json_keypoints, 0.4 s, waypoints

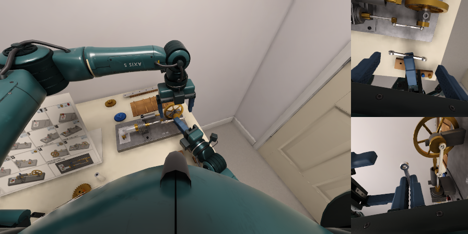R 437 -7 138, 81 58 7, 8 2 -100, 5. L 448 -2 187, 0 0 -100, 25 -97 0, 100. Base. Head 0 50. Camera 107 -1 560, 64 0 -77, 0 -100 0
{"right": {"points": [339.8, -76.2, 129.1, 436.3, -6.9, 150.5, 438.2, -6.5, 125.4]}, "left": {"points": [448.3, -2.4, 307.0, 462.8, -60.3, 186.9, 432.5, 56.0, 187.2]}, "base": [0.0, 0.0, 0.000], "head": [0.001, 0.874]}

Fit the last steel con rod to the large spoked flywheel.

{"right": {"points": [339.6, -75.4, 128.8, 436.2, -6.1, 148.0, 437.7, -5.5, 127.8]}, "left": {"points": [448.0, -0.2, 306.5, 462.7, -58.3, 186.4, 432.3, 57.9, 186.6]}, "base": [0.7, -2.6, 0.000], "head": [0.014, 0.868]}
